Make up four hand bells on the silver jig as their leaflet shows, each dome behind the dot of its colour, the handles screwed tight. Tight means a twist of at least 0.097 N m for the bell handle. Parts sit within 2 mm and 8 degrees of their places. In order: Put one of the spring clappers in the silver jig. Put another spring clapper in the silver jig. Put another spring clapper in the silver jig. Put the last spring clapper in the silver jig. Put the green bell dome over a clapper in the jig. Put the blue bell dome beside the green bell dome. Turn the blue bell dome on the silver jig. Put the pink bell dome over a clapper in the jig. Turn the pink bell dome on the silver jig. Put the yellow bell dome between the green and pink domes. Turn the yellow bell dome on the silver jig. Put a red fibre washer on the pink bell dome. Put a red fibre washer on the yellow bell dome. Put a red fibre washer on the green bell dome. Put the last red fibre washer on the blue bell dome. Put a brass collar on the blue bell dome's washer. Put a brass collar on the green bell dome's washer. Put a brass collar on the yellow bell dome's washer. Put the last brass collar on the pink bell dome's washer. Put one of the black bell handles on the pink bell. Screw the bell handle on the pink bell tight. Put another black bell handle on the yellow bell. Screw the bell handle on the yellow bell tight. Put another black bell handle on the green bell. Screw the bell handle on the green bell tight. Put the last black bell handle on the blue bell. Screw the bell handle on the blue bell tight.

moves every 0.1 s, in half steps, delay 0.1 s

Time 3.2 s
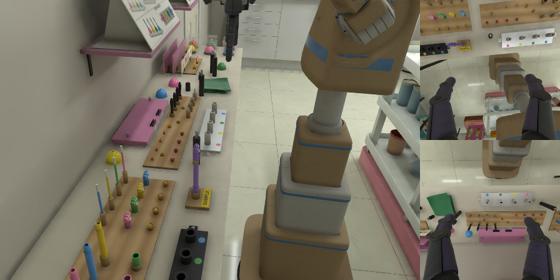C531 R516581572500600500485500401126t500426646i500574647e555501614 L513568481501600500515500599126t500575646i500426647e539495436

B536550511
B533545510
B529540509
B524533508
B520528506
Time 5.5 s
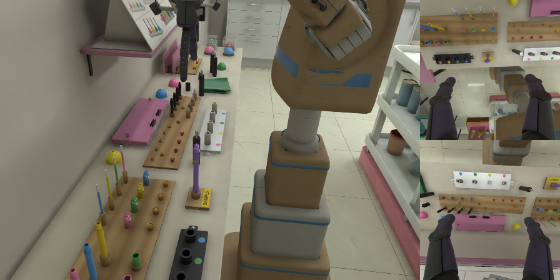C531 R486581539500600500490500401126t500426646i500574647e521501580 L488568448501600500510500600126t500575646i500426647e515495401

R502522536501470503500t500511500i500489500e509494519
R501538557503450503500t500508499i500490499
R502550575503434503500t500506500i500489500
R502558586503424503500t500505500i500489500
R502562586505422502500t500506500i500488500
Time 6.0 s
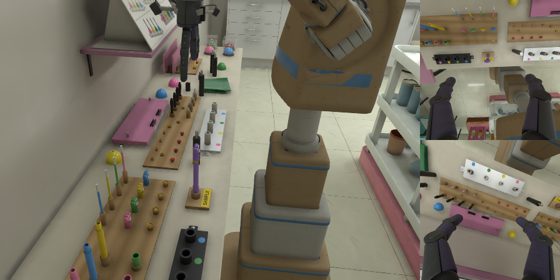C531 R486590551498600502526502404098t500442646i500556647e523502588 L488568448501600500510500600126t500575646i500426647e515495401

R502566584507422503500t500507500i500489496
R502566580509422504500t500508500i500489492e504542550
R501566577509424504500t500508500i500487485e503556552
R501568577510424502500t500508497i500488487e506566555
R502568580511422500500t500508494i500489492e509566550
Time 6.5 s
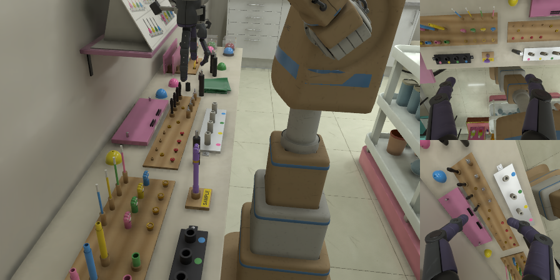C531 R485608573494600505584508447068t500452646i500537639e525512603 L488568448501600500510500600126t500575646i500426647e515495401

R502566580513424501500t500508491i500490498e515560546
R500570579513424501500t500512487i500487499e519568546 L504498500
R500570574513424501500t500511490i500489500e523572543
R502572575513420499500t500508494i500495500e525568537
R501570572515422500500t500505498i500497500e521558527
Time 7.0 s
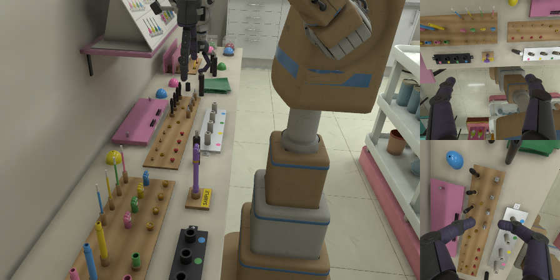C531 R485628595489599508598509518033t500469632i500519631e530531617 L488568448501600500510500600126t500575646i500426647e515495401

R500568570515426500500t500505500e520550520 Le498500504
R501560562513432499500t500505500e518544514
R501548548511446500500t500507500e515540511
R499538537508460501500t500506500
R500526520506476501500t500505500
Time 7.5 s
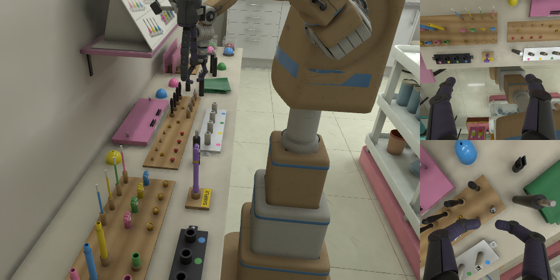C531 R485647614485598512567502574022t500478630i500516631e535544623 L488568448501600500510500600126t500575646i500426647e515495401

R500512504t500501500
R502504496t500501498i500495498
R502498496499500502500t500502500i500499500
Rt500503499i500496498
Rt500502501i500502501
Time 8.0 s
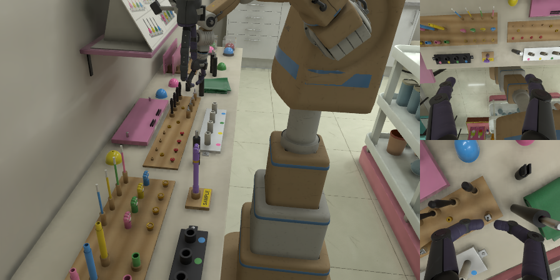C531 R485651617483598512559500581015t500482629i500514630e536547623 L488568448501600500510500600126t500575646i500426647e515495401

hold
hold
R502494496
R502492495
hold
hold
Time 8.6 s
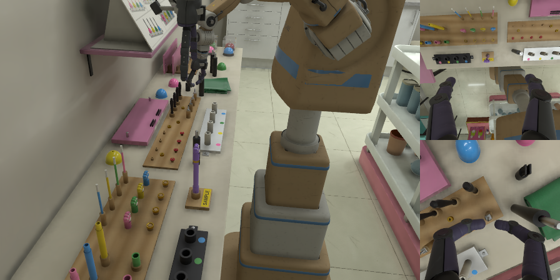C531 R485651616483598512559500581015t500484630i500515631e536546623 L488568448501600500510500600126t500575646i500426647e515495401

hold
R503506497
R502518496
R500526496
R502530496
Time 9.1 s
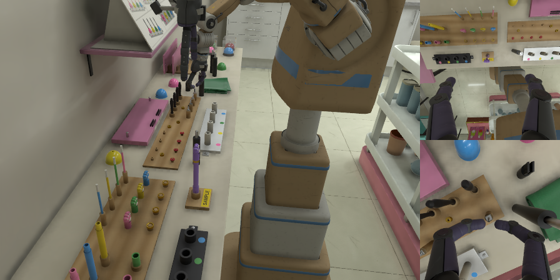C531 R484654616483598512559500581015t500484630i500515631e535548622 L488568448501600500510500600126t500575646i500426647e515495401

R503524497
R503512499t500505500i500495500
R503504499
Rt500505500i500495500
Rt500504500i500495500
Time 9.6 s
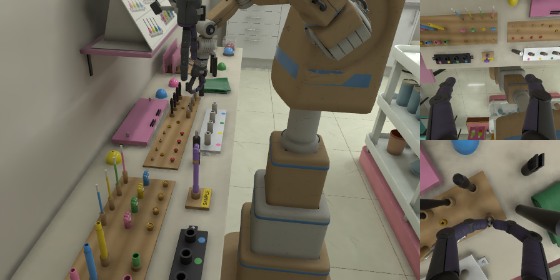C531 R485659616483598512559500581007t500489630i500511631e534551621 L488568448501600500510500600126t500575646i500426647e515495401

Rt500504500i500495500
Rt500501500i500498500
Rt500500498i500497498
Rt500502497i500494496
hold
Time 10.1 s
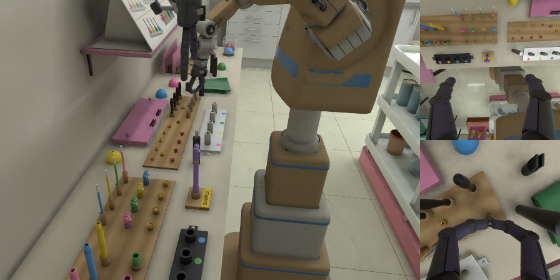C531 R484659616483598512559500581002t500490630i500508631e534551621 L488568448501600500510500600126t500575646i500426647e515495401

Rt500504498
R503486499
R503472497
R503460497i500495497
R504456495
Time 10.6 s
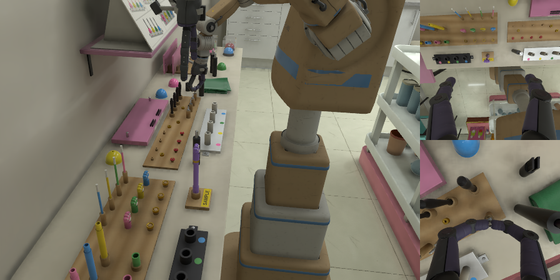C531 R485656616483598512559500581000t500491629i500507630e535550621 L488568448501600500510500600126t500575646i500426647e515495401

R516462479501500498500
R527468459
R539472441
R548476425
R553478419
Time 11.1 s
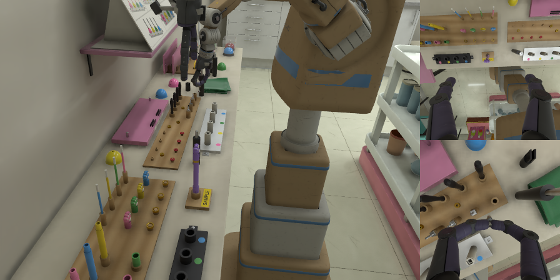C531 R490647608483598512559500581000t500491629i500507630e537545624 L488568448501600500510500600126t500575646i500426647e515495402

R553480419
R552484422e467494470
R546488431
R538498444
R528506460
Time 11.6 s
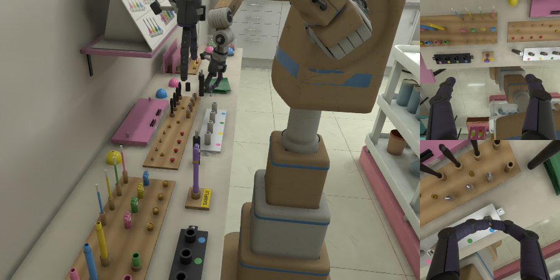C531 R504643585483598513559500581000t500491629i500507630e531543619 L488568448501600500510500600126t500575646i500426647e515494402

R517510477
R507512490
R503508497
hold
hold
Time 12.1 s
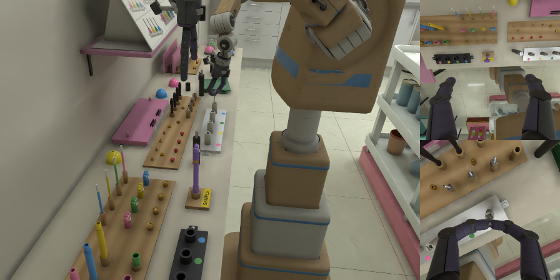C531 R507646581484598513559500581000t500491629i500507630e528546615 L488568448501600500510500600126t500575646i500426647e515494401

hold
R503500499503488499500
R503504499503476497500
R503512497503480497500
R503520499503490499500
R503524499
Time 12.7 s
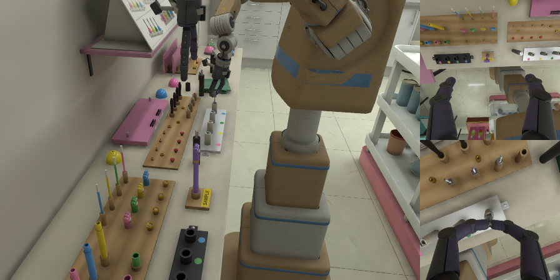C531 R507647581484598512550497587000t500491629i500507630e527547615 L488568448501600500510500600126t500575646i500426647e515494401

R503526499
R503522499
R503514499499498502500
R501506498499492502500
R500500500500488500500
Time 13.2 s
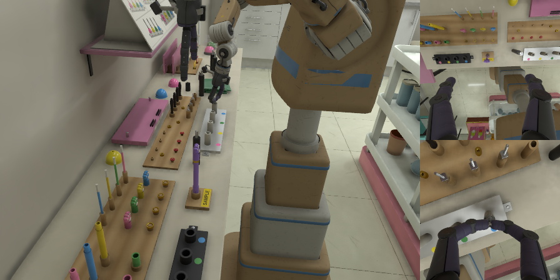C531 R507654581484598513547496588000t500491629i500507630e528552614 L488568448501600500510500600126t500575646i500426647e515494401

R501498498500498500500
R503498497500512500500
R503500497500516500500
R504500500500516500500
R504498502500512500500
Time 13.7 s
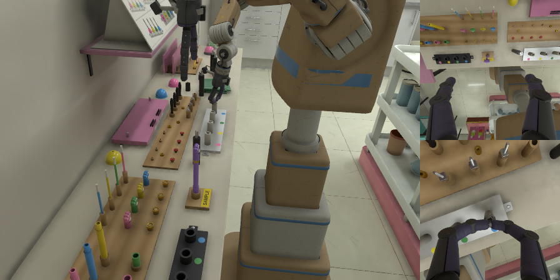C531 R507654581484598513548497588000t500491629i500508630e527552614 L488568448501600500510500600126t500575646i500426647e515494401

R501498503500502500500
R500498500500488500500
R500498500500480500500
hold
R503500499501502503500
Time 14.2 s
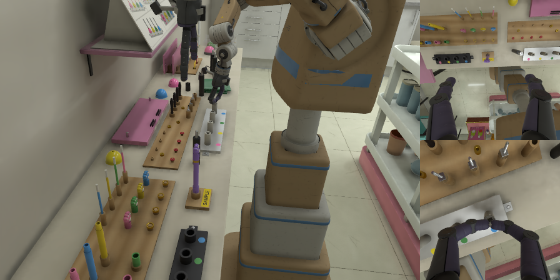C531 R507655581484598512546497589000t500491629i500508630e528552614 L488568448501600500510500600126t500575646i500426647e515494401

hold
R503498499500502500500
hold
hold
hold
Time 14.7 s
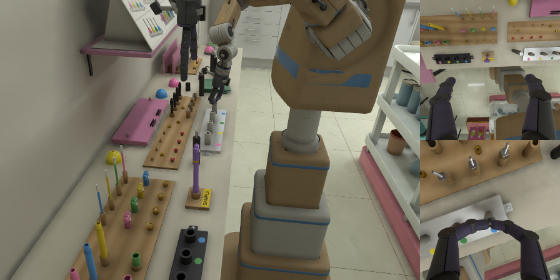C531 R507655581483598513547497588000t500491629i500508630e528553614 L488568448501600500510500600126t500575646i500426647e515494401

hold
R502498501
hold
hold
Rt500502499i500496498
Rt500501500i500498500
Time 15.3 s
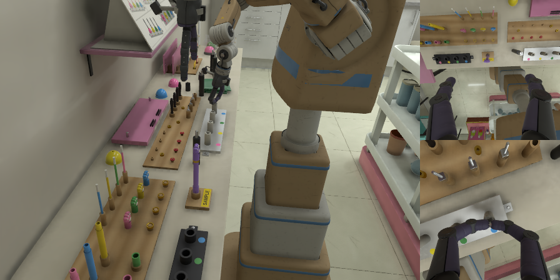C531 R507655581483598513547497588000t500491629i500508630e528553614 L488568448501600500510500600126t500575646i500426647e515494401

Rt500499500i500501500
R503494499t500497500i500503500
R503482499t500495500i500505499
R499470502t500493501i500507500
R486456511497498501500t500496500
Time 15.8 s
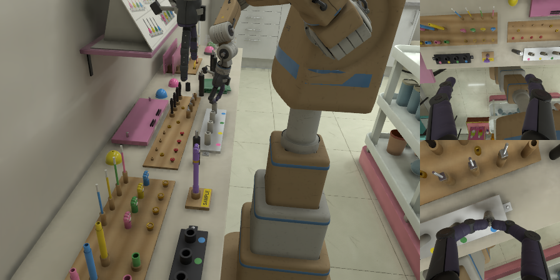C531 R507654581483598513547497588006t500488630i500510630e528552615 L488568448501600500510500600126t500575646i500426647e515494401

R470448524497494501500i500503501
R449452541497492501500e521458527
R433464553497490501500e520464524
R429490558497490501500
R432514555499490502500
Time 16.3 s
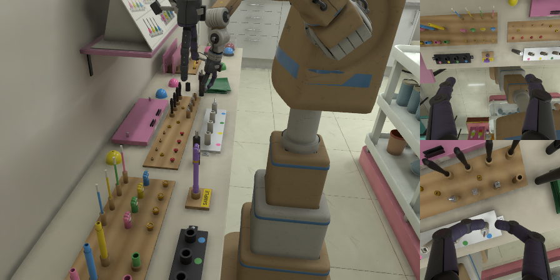C531 R498643588482598510543499590015t500484630i500515631e533543621 L488568448501600500510500600126t500575646i500426647e515494401

R447528542500492500500
R463532530502494501500
R480528515501496503500
R494516504
R502506501
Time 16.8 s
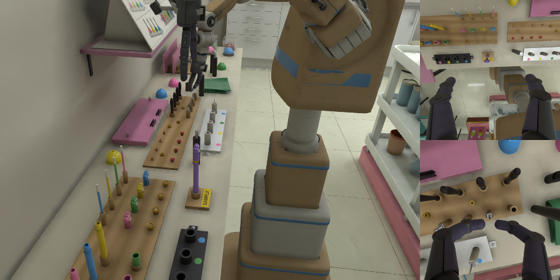C531 R483650601481598507536500593015t500484630i500516631e532546619 L488568448501600500510500600126t500575646i500426647e515494401

R503500499
hold
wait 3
R503496497
hold
hold
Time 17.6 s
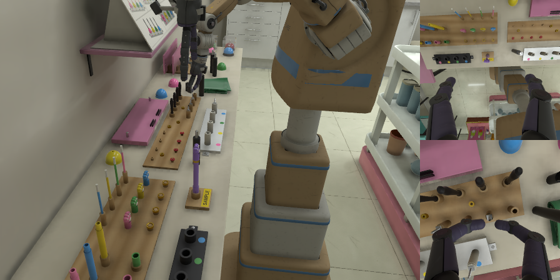C531 R483651601481598507536500593015t500484630i500516631e532547619 L488568448501600500510500600126t500575646i500426647e515494401

hold
R501506498
R501518498
R503526499
R502526501500498500500
R503522499
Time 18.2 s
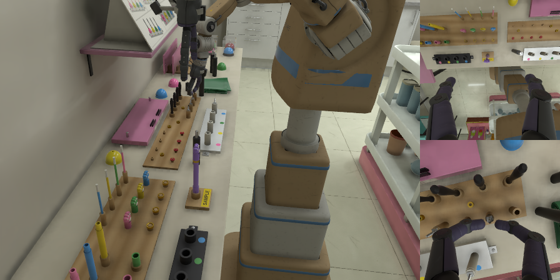C531 R483655601481598508536500593015t500484630i500516631e531549618 L488568448501600500510500600126t500575646i500426647e515494401

R501512498t500506500i500495500
R503504499
R503500499i500495500
Rt500503500i500495500
Rt500503500i500495500
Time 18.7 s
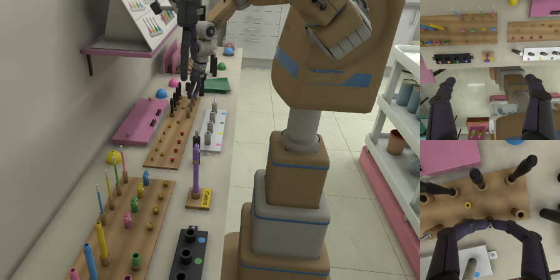C531 R483659601481598507535500594005t500489630i500511631e530552617 L488568448501600500510500600126t500575646i500426647e515494401

Rt500503500i500495500
Rt500500499i500498498
Rt500501498i500495496
Rt500502497i500494495
R501494498t500504498i500494497
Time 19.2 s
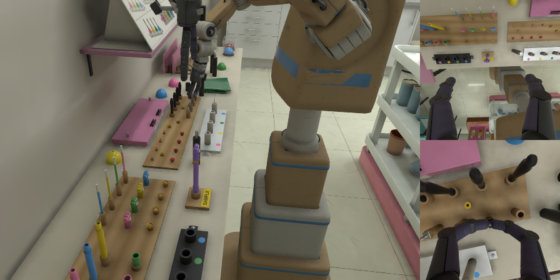C531 R483659601481598507535500594002t500490630i500508631e530552617 L488568448501600500510500600126t500575646i500426647e515494401

R503484497
R503470497
R503460499
R503456499
R507460490
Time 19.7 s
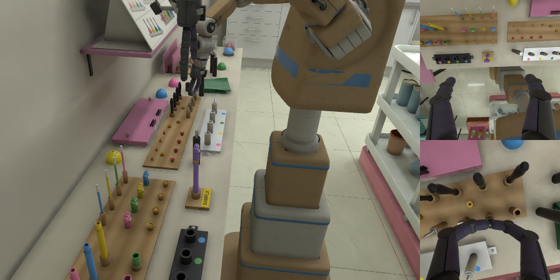C531 R483654601480598507535500594000t500491629i500508630e531549619 L488568448501600500510500600126t500575646i500426647e515494401

R512470477
R525478452
R540482430
R548482416
R550484411e464494462
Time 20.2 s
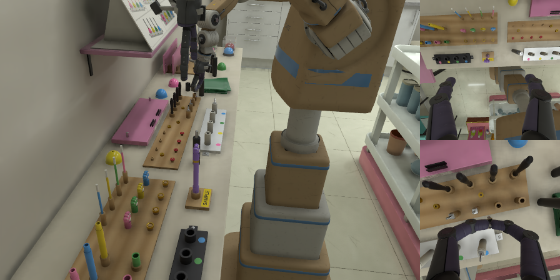C531 R488646591480598507535500594000t500491629i500508630e531545619 L488568448501600500510500600126t500575646i500426647e515494401

R550486411501502498500
R548484410
R544486419
R537492435500500500500
R528498451
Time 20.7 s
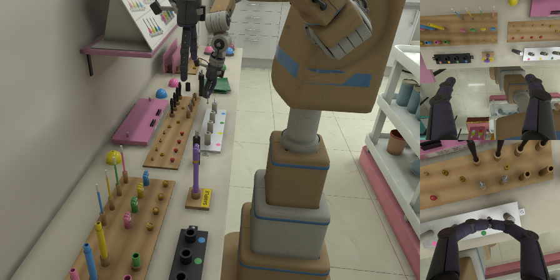C531 R501643567480598508536500593000t500491629i500508630e520545606 L488568448501600500510500600126t500575646i500426647e515494401

R520504469
R512510483
R504514495
hold
R502500501
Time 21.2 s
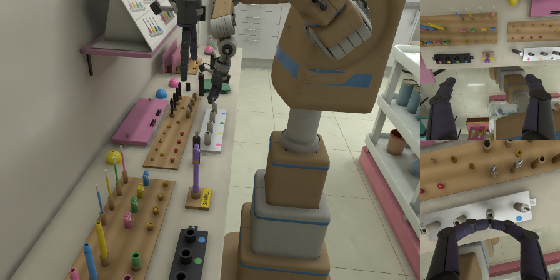C531 R505645560480598508536500593000t500491629i500508630e516548599 L488568448501600500510500600126t500575646i500426647e515494401

R502498501
hold
R502498501500502500500
R502500501503510499500
R503506499505516498500
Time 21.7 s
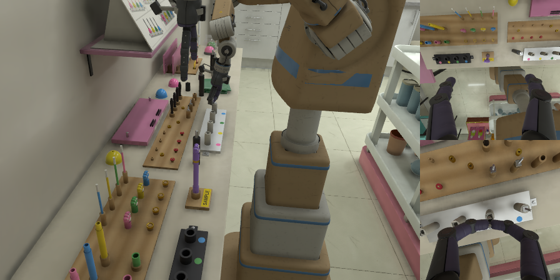C531 R505646560481598508537499593000t500491629i500508630e517548599 L488568448501600500510500600126t500575646i500426647e515494401

R503516499505512498500
R503524499
R502528501
R502526501
R504518502
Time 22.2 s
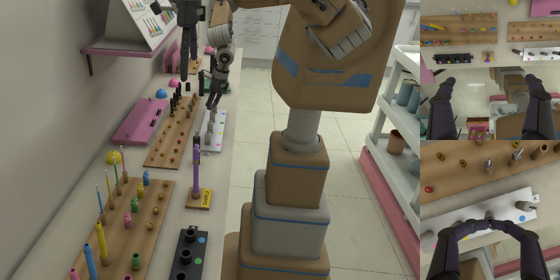C531 R505652560483598512544496590000t500491629i500508630e515553595 L488568448501600500510500600126t500575646i500426647e515494401

R502510501
R502506501499492502500
R501500498499488502500
R501498498500498500500
R503498499500510500500
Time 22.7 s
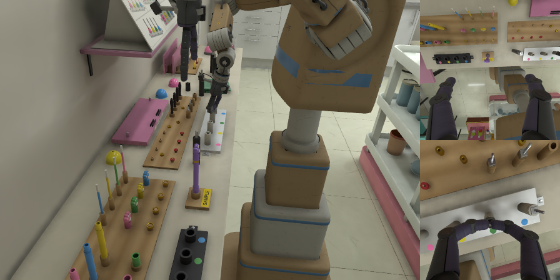C531 R505655560482598511539497592000t500491629i500508630e516555596 L488568448501600500510500600126t500575646i500426647e515494401

R505498498500516500500
R504498500500518500500
hold
R501498503
R501498503500488500500
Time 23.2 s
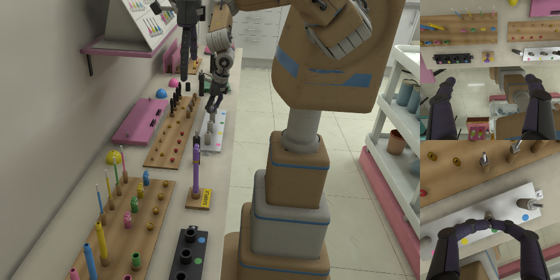C531 R505655560483598513550497587000t500491629i500508630e516556594 L488568448501600500510500600126t500575646i500426647e515494401

R502498501500480500500
hold
R501500498499502502500
hold
R503498499500502500500
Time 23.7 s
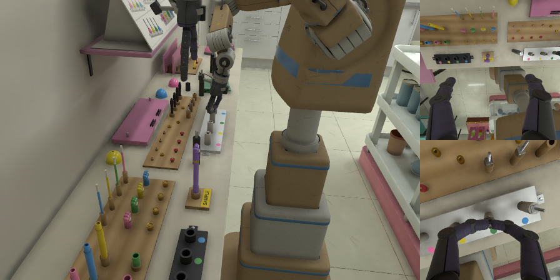C531 R505655560482598512543497590000t500491629i500508630e516556596 L488568448501600500510500600126t500575646i500426647e515494401

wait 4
R502498501
hold
hold
Rt500501499i500497498
Rt500501500i500499500
Rt500498500i500502500
R502494501t500496500i500504500
R502484501t500493501i500508500
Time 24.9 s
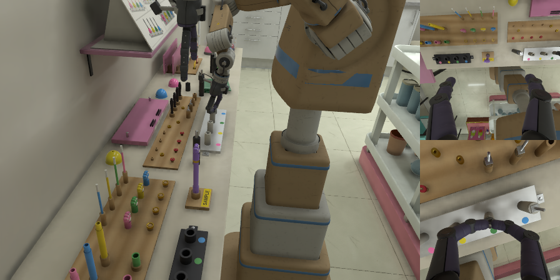C531 R505655560482598512544497590002t500490630i500509631e516556595 L488568448501600500510500600126t500575646i500426647e515494401

R502472501t500494500
R501460503497498501500t500497500i500504500
R498458510495498502500
R485468535495496502500
R469480561497496501500e532474556
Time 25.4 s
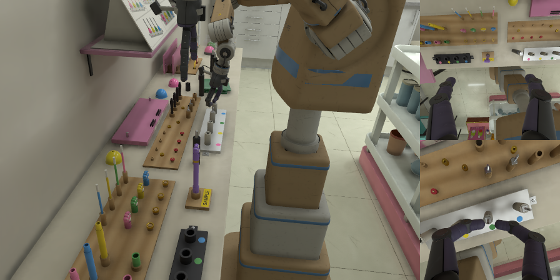C531 R503647562481598509543500590016t500483630i500516631e517550599 L488568448501600500510500600126t500575646i500426647e515494401

R459492578500496500500e536476557
R450498585500494500500
R445502576500494500500
R444508558500494500500
R445514535
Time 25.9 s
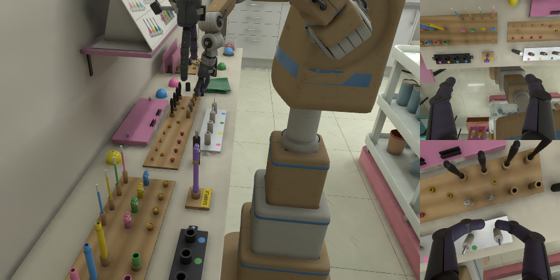C531 R490646583481598508538500592016t500484630i500516631e526545614 L488568448501600500510500600126t500575646i500426647e515494401

R453514512499496502500
R471514502
R489512500
R501506498502500501500
hold
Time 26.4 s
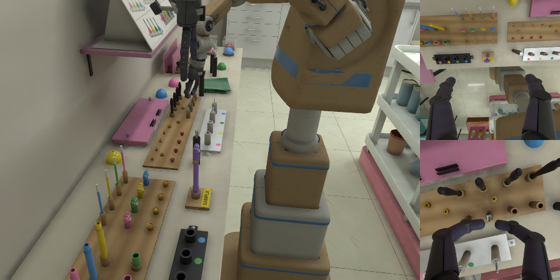C531 R481651586481598507536501593016t500484630i500516631e525548612 L488568448501600500510500600126t500575646i500426647e515494401

hold
hold
hold
L503498499
R501496498
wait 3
R503506499
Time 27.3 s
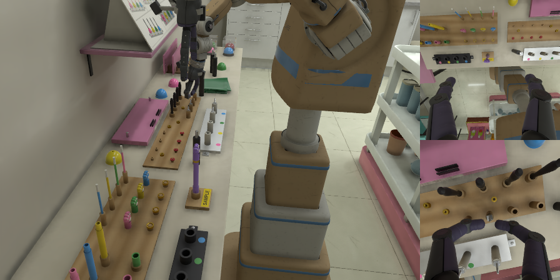C531 R481651586481598507536500593016t500484630i500516631e524548611 L488568448501600500510500600126t500575646i500426647e515494401

R504516500
R504526500
R503528499
R503522499
R503512499t500505500i500495500
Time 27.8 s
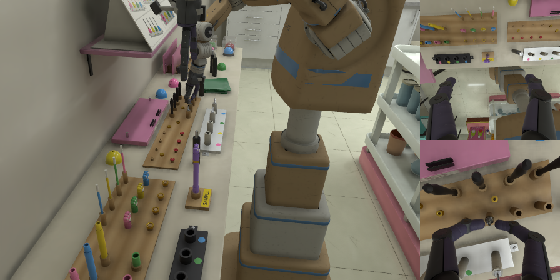C531 R481657586481598507536500593016t500484630i500516631e524552610 L488568448501600500510500600126t500575646i500426647e515494401

R503504499
R503500499t500505500i500495500
Rt500503500i500495500
Rt500503500i500495500
Rt500503500i500495500
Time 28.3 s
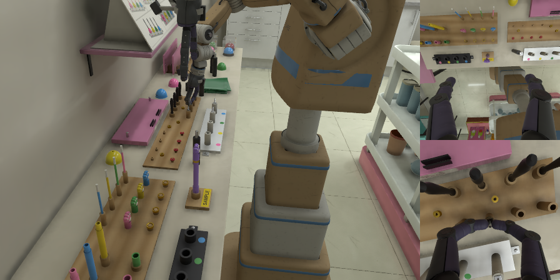C531 R481659586481598507536500593004t500489630i500510631e524553609 L488568448501600500510500600126t500575646i500426647e515494401

Rt500499500i500499499
Rt500501498i500496497
Rt500502498i500494496
Rt500503498i500495497
R503486499t500504498i500495497
R503472499i500495498
